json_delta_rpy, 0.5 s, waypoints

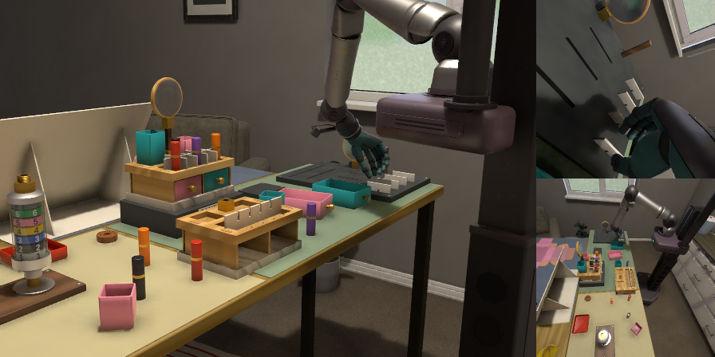R 476 -254 54, -42 -9 -91, 22 -98 0, 30, tips 15 24 124, 21 69 125, 4 69 126, -13 70 122, -27 72 109. Base. Camera -599 1088 452, 73 -64 -24, -65 -76 1

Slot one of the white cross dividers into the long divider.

{"arm": {"position": {"x": -0.3, "y": 0.0, "z": -27.9}, "rotation": {"roll": -0.6, "pitch": -0.2, "yaw": 0.3}, "grip": 0.18, "thumb": {"thumb_x": 0.1, "thumb_y": 7.1, "thumb_z": 0.0}, "index": {"index_x": 0.0, "index_y": -6.3, "index_z": 0.0}, "middle": {"middle_x": 0.0, "middle_y": -8.7, "middle_z": 0.1}, "ring": {"ring_x": 0.0, "ring_y": -8.8, "ring_z": 0.1}, "little": {"little_x": -0.1, "little_y": -7.4, "little_z": 0.0}}, "base": {"forward": 0.0, "left": -0.1, "turn_left": 0.0}}
